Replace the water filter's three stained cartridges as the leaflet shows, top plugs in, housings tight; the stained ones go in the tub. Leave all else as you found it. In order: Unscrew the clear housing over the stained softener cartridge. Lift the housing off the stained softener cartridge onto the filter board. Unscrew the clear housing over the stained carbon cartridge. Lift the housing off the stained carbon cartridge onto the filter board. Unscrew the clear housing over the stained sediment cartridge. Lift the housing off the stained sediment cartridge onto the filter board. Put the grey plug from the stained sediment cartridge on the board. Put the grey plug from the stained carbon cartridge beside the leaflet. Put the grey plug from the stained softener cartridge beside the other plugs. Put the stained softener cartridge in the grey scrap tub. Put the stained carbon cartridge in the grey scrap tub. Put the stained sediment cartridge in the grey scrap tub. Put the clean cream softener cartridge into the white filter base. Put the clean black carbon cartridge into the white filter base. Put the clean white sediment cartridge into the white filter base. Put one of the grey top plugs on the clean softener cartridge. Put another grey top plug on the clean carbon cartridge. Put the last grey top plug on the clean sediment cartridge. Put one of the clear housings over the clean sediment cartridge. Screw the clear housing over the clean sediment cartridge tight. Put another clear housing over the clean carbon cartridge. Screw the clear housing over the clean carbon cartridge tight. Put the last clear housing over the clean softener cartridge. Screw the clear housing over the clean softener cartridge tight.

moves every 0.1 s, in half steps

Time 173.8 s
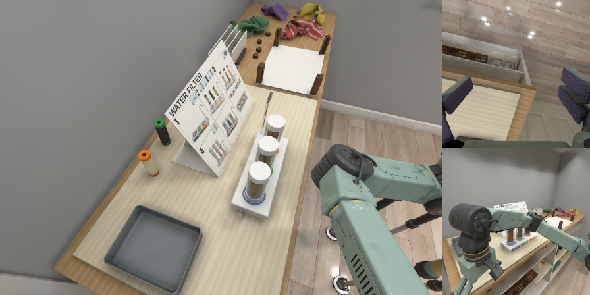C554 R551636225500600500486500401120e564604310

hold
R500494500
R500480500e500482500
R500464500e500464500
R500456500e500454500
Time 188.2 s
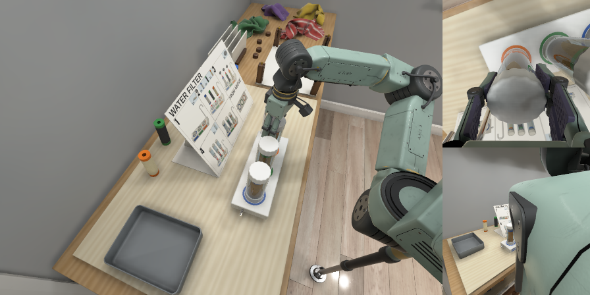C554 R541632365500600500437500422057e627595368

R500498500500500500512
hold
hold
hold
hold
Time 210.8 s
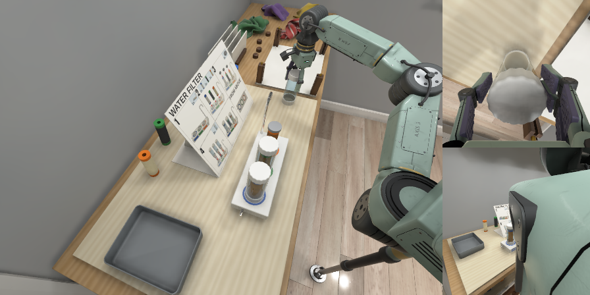C554 R574642438500600500487500599072e628594367

R498486501
R498462501
R499434498
R499416498
R496410488500508500500
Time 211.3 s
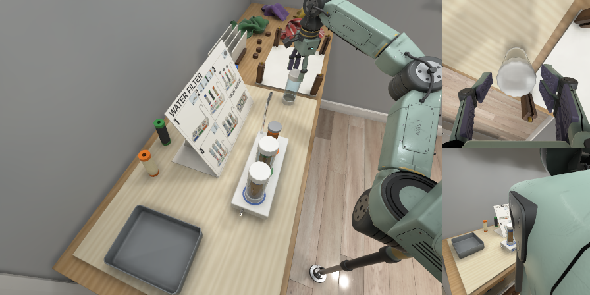C554 R574627438500600500487500599072e625589366

R492422469500520500500
R484444442499534498500
R475458416497548500500e530474470
R470470400498558501500e540482470
R468480394500564500500e541492474
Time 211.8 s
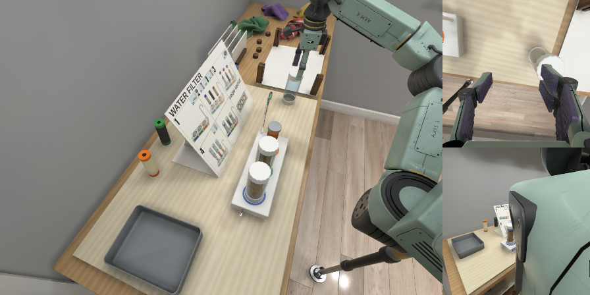C554 R568614419500600501526499596072e629580359

R468484394497568500500e532500483
R465484394497574500500e525498484
R465484396498578501500e518498487
R463484393498582501500e512502493
R462486396497580502500e504506502
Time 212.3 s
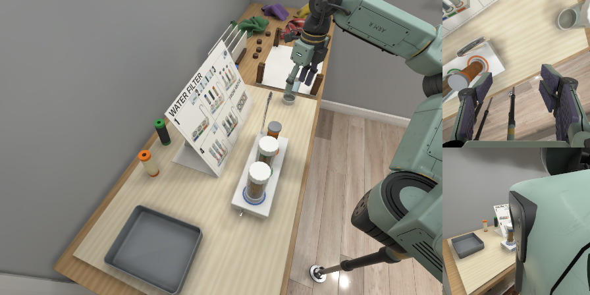C554 R558610390500600501583499556072e636579355

R459488396496580501500e495504506
R455494399496578501500e486496505
R448500397498578501500e479490506
R446506401498572501500e472488509
R444508405497566500500e460494520
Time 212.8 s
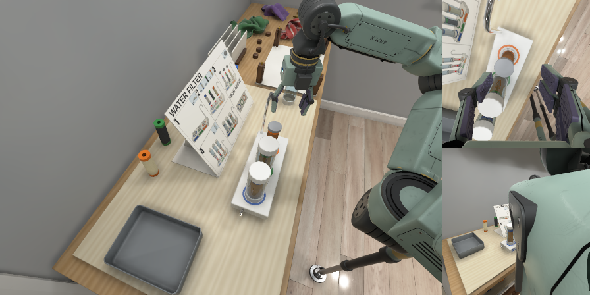C554 R546609364500600501600500490072e632577356

R439510406497562500500e447502530
R439512408498554501500e438512537
R447514420498542501500e442506529
R459512438498530501500e453500518
R475506464498516501500e471502512
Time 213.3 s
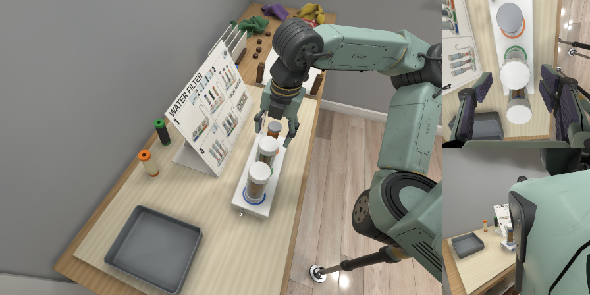C554 R533612344501600501588500453072e617577362

R489502486
hold
R500500500498500501500
hold
R500514500500502500500
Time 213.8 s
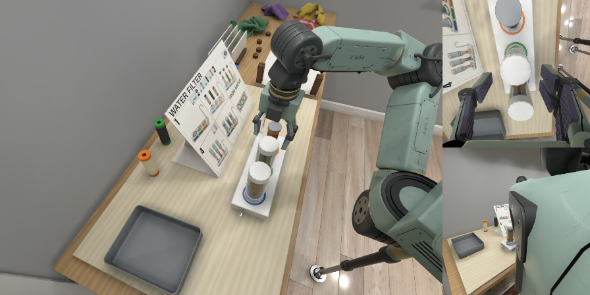C554 R532612343500600500588500452072e616577363

R498538501500504500500
R498560501500506500500
R500574500500506500500
R500572500500506500500
R500562500498506501500e504534519
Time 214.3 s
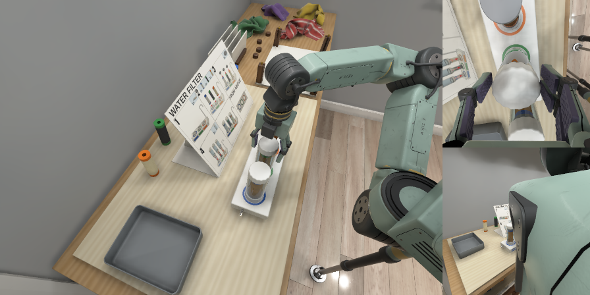C554 R532629343500600500585500447072e618581365

R500542500e498538521
R500520500e497522512
hold
hold
R500500500500500500475
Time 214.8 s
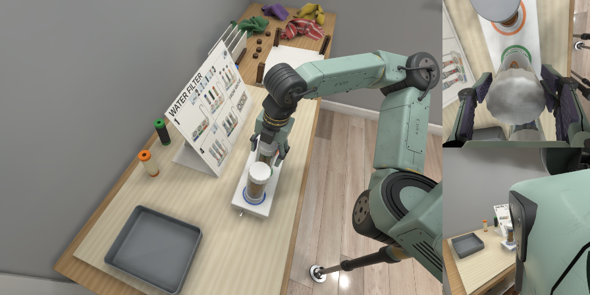C554 R532633343500600500584500446072e618586368

hold
hold
hold
hold
hold
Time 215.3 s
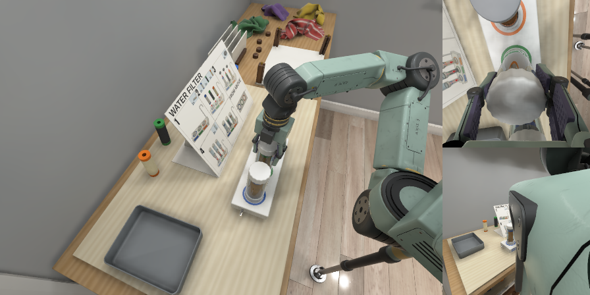C554 R532633343500600500584500446057e618586368

hold
hold
hold
hold
R500498500500450500500
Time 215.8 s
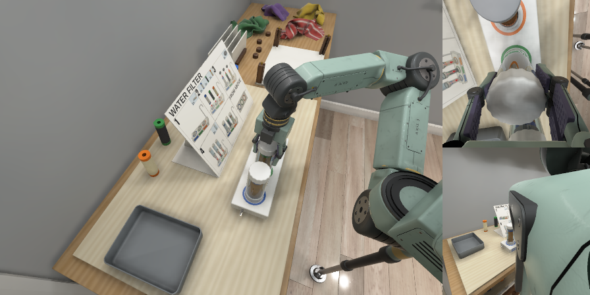C554 R532633343500600500586500449057e618586368

R500498500500400500500
R500498500501378502500e474556529
R499498498501378502500e480540520
R499498498500380500500e490514507
R499498498500378500500e500494497
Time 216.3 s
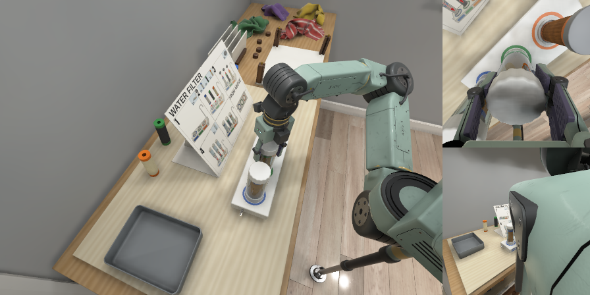C554 R532633343500600500585500553057e613596373

R499498498500378500500e506488495
R499498498500378500500e500498500
R498498497500380500500e500502503
R498498497500380500500e501500502
R499498496500380500500e502496499
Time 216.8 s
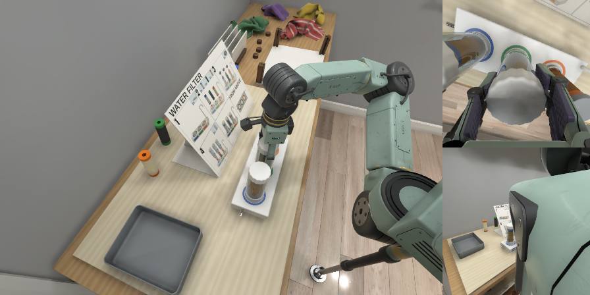C554 R532633343500600500489500599057e613596373

R499498496500378500500e503494498
R500498497500380500500e498502501
R500498497500376500500e500504503
R500498497500378500500e502496499
R502498496500378500500e506490495
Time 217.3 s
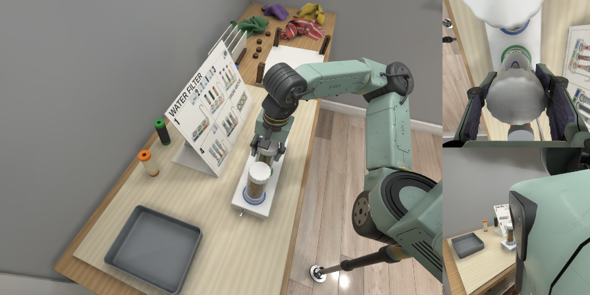C554 R532632343500600500406500535057e613596373

R502498496500378500500e503496498
R502498496500378500500e500500500
R502498496500378500500e498504501
R503498498500378500500e500502500
R502498499500378500500e503496498
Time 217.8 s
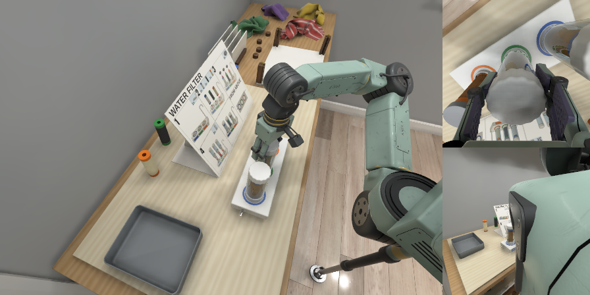C554 R532632343500600500428500430057e613597373

R502498499500388500500e503494498
R502498499500430500500e503494498
R502498499500472500500
hold
hold
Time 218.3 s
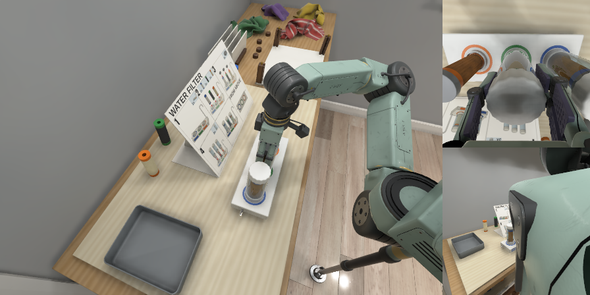C554 R532632343500600500463500407057e613596373

R502498499500500500512
hold
R502498499
hold
R500500500500508500500
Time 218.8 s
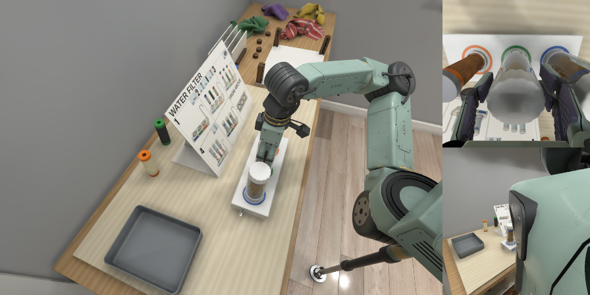C554 R532632343500600500463500407069e613596373

R500500500500548500500
R500500500500592500500e523446470
R500500500500614500500e518454474
R500500500500620500500e512472483
R500500500498616501500e505490494
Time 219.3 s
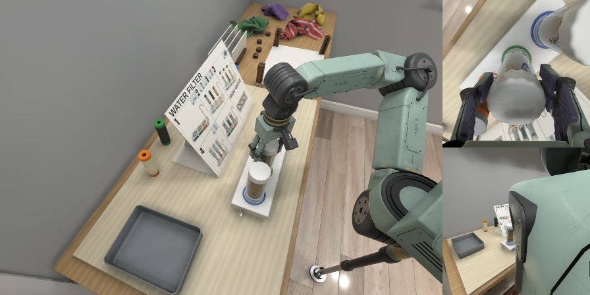C554 R532632343500600501405500469069e617587368

R500500500498616501500e502500499
R500500500498618501500e498508504
R500500500500618500500e497504502
R500500500500618500500e500500500
R500500500500618500500e500500500
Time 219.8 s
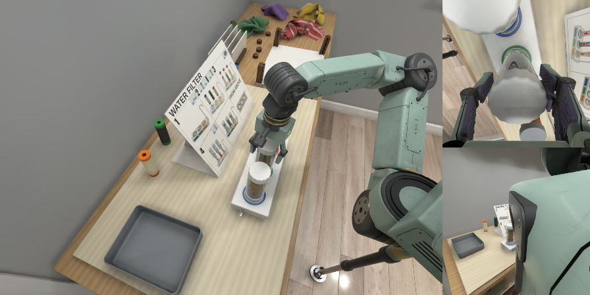C554 R532632343500600500428500570069e617587368

R500500500500618500500e502498499
R500500500500618500500e502498499
R500500500500618500500e501502502
R500500500500618500500e498506504
R500500500500618500500e502496499
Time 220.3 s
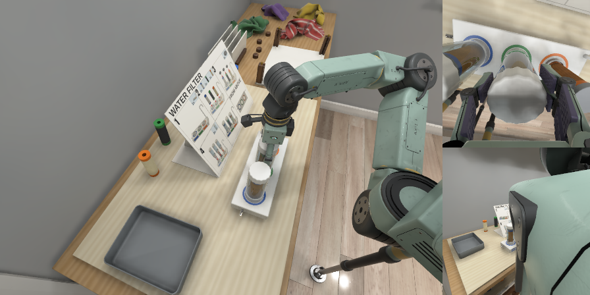C554 R532632343500600500528500596069e617587368

R500500500500620500500e502494496
R500500500500618500500e500500500
R497500500500616500500e499508506
R497500500500616500500e498510507
R500500500500620500500e502500499
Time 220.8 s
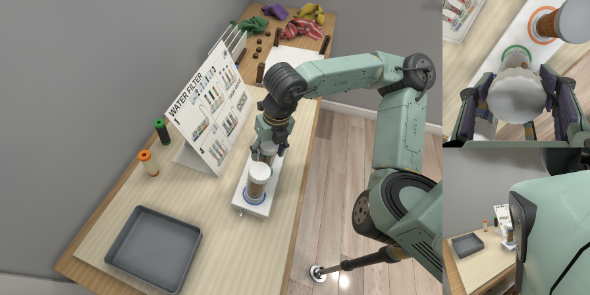C554 R532632343500600500598500520069e617587368

R500500500500618500500e505494496
R500500500500610500479e501500502
R500502500500568500500
Re500502500
hold
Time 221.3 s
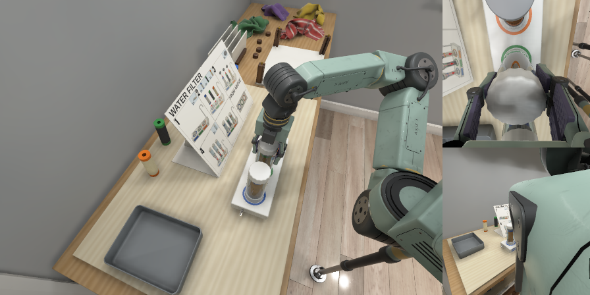C554 R532632343500600500590500457057e617586368

hold
hold
R500498500500500500500
hold
R502498499500492500500
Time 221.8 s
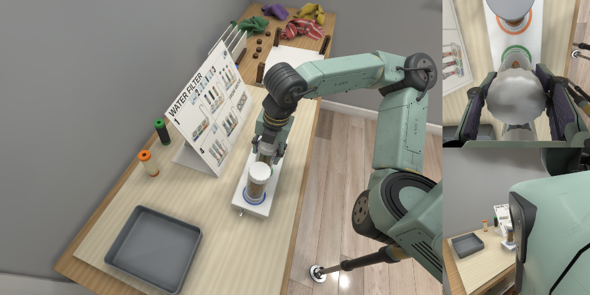C554 R532632343500600500591500458057e617587368

R502498499500450500500
R502498499500406500500e475558534
R500498500500382500500e478548527
R500498500500376500500e488528514
R500498500500380500500e495510504
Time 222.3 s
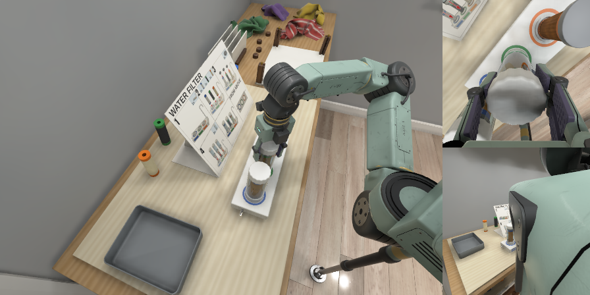C554 R532632343500600500589500545057e613596373

R500498500500380500500e500500500
R500498500500378500500e503492498
R499498498500380500500e502496499
R499498498500380500500e499496498
R499498498500380500500e499496498
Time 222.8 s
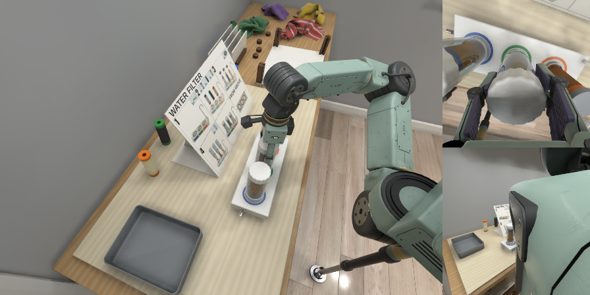C554 R532632343500600500500500600057e613596373

R499498498500380500500e498502501
R499498498500376500500e498502501
R499498498500378500500e502496499
R499498498500380500500e498500501
R499498498500380500500e497504502
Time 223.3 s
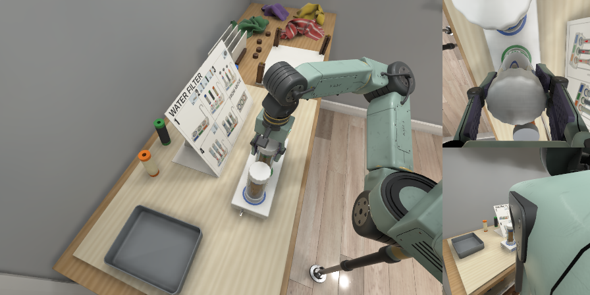C554 R532632343500600500410500544057e613596373

R500498497500380500500e497498500
R500498497500378500500e502494499
R500498497500378500500e502496499
R500496497500376500500e502498499
R500496497500376500500e502498499
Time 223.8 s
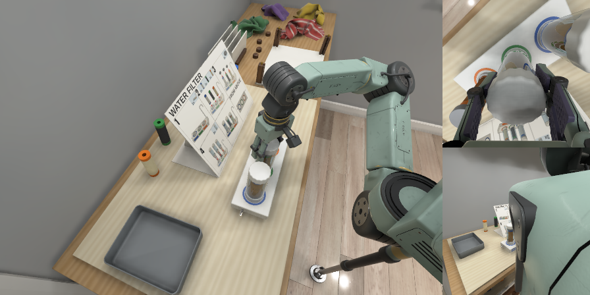C554 R532632343500600500421500439057e613596373

R500496497500380500500e498500501
R500496497500386500500e502496499
R500498497500428500500e505490496
hold
R500498497500496500500
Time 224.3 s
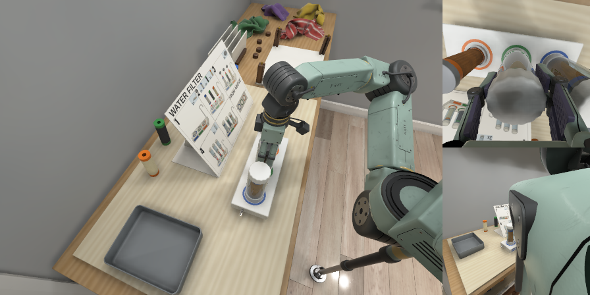C554 R532632343500600500475500403057e613595373

hold
R500498497500500500512
hold
hold
hold
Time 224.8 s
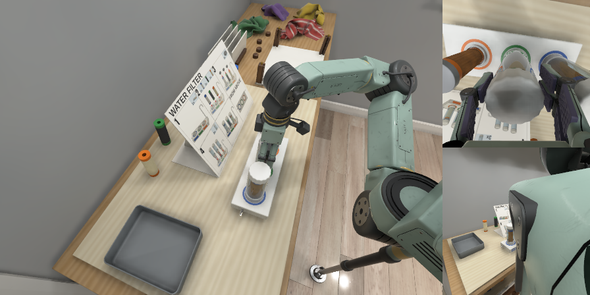C554 R532631343500600500475500403069e613594373

R501500502500508500500
R500500500500550500500
R500500500500594500500e526444468
R500500500500618500500e521452472
R500498500500622500500e510480487
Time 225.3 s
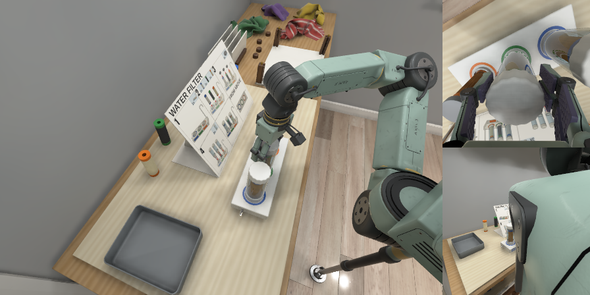C554 R532631342501600500419501441069e617586368

R500500500498620501500e504500499
R500500500498620501500e501504502
R500500500500620500500e501502502
R500500500500622500500e500500500
R500500500500620500500e502498499
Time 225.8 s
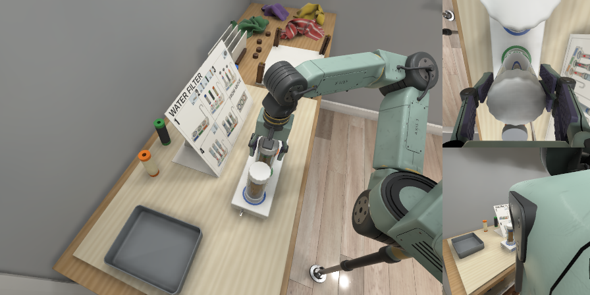C554 R532631343500600500411500545069e617586368

R500500500500624500500e500500500
R500500500500624500500e500502500
R500500500500618500500e500502500
R500500500500620500500e501502502
R500500500500620500500e500502503
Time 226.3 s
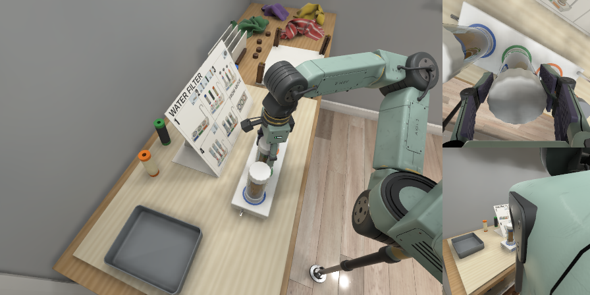C554 R532631343500600500502500600069e617586368

R500500500500622500500e500504503
R500500500500622500500e502500499
R500500500500618500500e502498499
R500500500500620500500e502498499
R500502500500620500500e500500500
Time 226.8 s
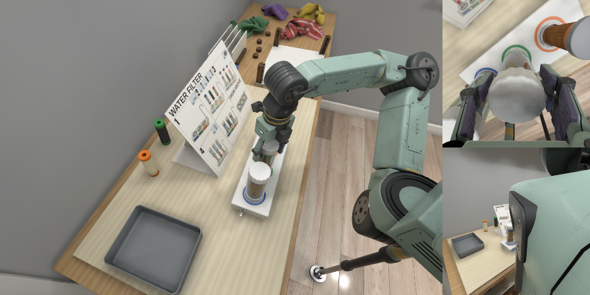C554 R532632343500600500591500542069e617586368

R500500500500622500500e501502502
R500500500500618500500e500502503
R500500500500612500479e500496497
R500500500500572500500
R500500500500526500500
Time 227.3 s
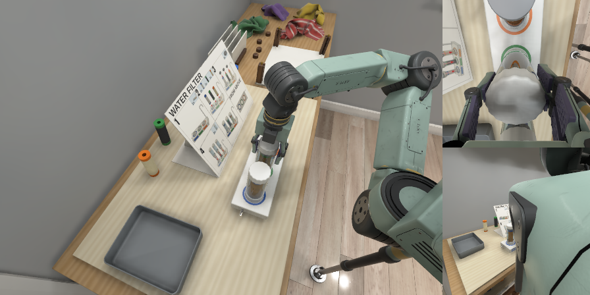C554 R532632343500600500590500457058e618585367

hold
hold
hold
hold
hold
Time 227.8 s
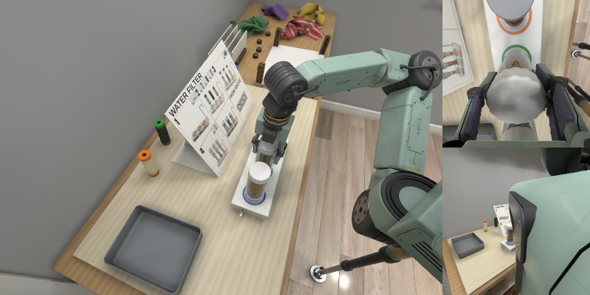C554 R532632343500600500590500457057e618585367

R502500499500492500500e496512508
R502500499500450500500
R502500499500404500500
R500500500500382500500e477554530
R500500500500380500500e482536519
